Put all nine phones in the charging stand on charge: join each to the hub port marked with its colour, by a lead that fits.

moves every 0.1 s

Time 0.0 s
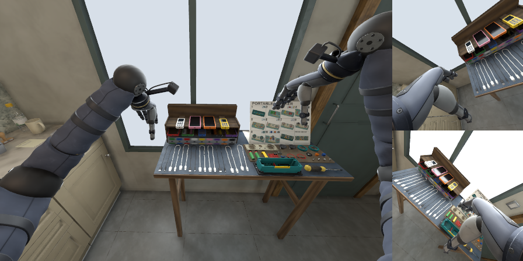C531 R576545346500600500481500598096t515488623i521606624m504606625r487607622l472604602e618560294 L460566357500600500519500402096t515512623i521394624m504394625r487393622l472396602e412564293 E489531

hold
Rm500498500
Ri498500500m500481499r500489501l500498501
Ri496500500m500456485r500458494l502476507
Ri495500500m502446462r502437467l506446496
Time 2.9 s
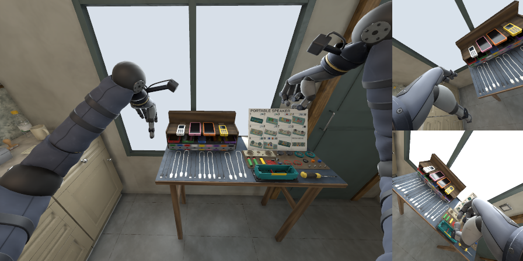C531 R576541346500600500481500598002t518534605i518559606m506543573r490540565l479539559e617556295 L460564357500600500519500402096t515512623i521394624m504394625r487393622l472396602e413561293 E489531

R500478499e500478500 L501478500e500478500
R500479499e500479500 L500479499e500479500
R500478500e500479500 L500479499e500479500
R500478500e500478499 L500479500e499478499
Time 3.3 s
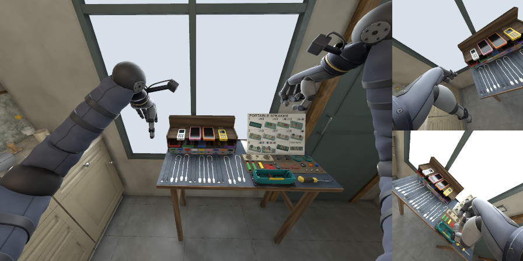C531 R575541346500600500481500598008t517531607i518563608m506543574r490540566l479539560e617558295 L460564357500600500519500402096t515512623i521394624m504394625r487393622l472396602e413563293 E489531

R500479500e501478499 L500479500e500478500
R500482500e502480498 L499481500e500481500
R500487499e503485497 L500487500e499486499
R500494499e502494499 L500494500
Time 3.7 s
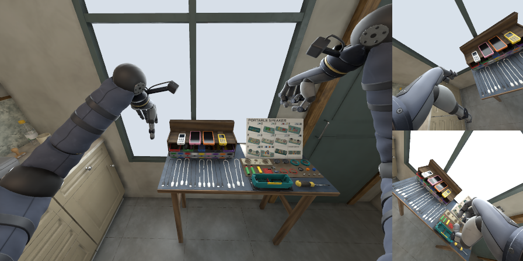C531 R576542346500600500481500598008t517531607i518563608m506543574r490540566l479539560e618558294 L460565357500600500519500402096t515512623i521394624m504394625r487393622l472396602e413563293 E489531

Re501499500
hold
hold
hold
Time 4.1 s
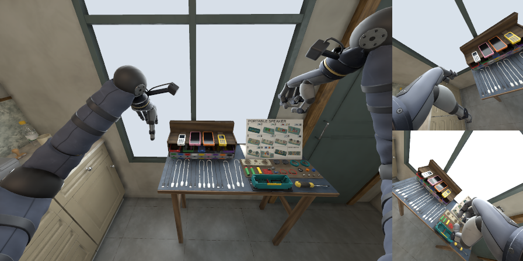C531 R576543346500600500481500598008t517531607i518563608m506543574r490540566l479539560e618559294 L460566357500600500519500402096t515512623i521394624m504394625r487393622l472396602e413564293 E489531

hold
B504500506
B512500517
B522501532
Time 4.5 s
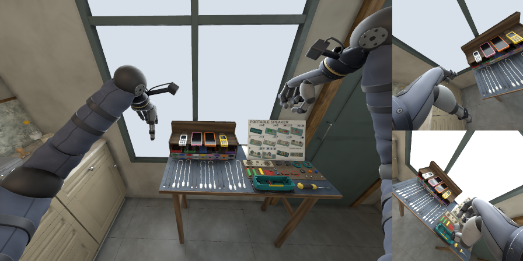C531 R575543346500600500481499598008t517531607i518563608m506543574r490540566l479539560e617559295 L460566357500600500519500402096t515512623i521394624m504394625r487393622l472396602e412564294 E489531

R495501507 L496503505 B531501545
L494504506 B539502555
L495503504 B545503564
R497500501 B548503569
